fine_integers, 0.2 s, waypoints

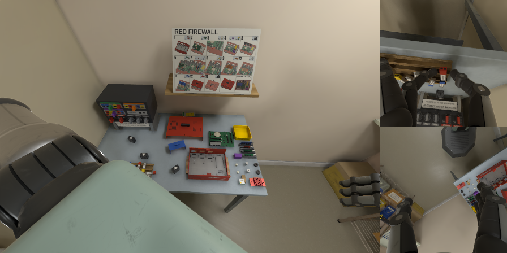R 384 -271 1329, 0 0 -100, 0 100 0, 126, tips 0 -75 145, 23 74 147, 0 74 147, -23 74 147. L 102 520 893, 44 24 -87, -54 84 -4, 25, tips 0 23 145, 23 -103 129, 0 -20 147, -23 -102 129. Base. Camera 116 44 1656, 54 36 -76, 56 -83 0
38361,-27054,132917,-3,-31371,4,12610,0,-7532,14509,2303,7365,14673,0,7365,14673,-2303,7365,14673,10203,52031,89258,-7507,25155,1503,2502,0,2256,14478,2303,-10263,12920,0,-2015,14712,-2303,-10230,12908,0,0,0

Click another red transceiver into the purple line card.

38378,-27060,132908,-3,-31377,3,12610,0,-7528,14510,2303,7360,14675,0,7360,14675,-2303,7360,14675,10157,51987,89221,-7511,25166,1516,2437,0,2282,14514,2303,-10268,12941,0,-1869,14659,-2303,-10237,12900,-12,-7,-1
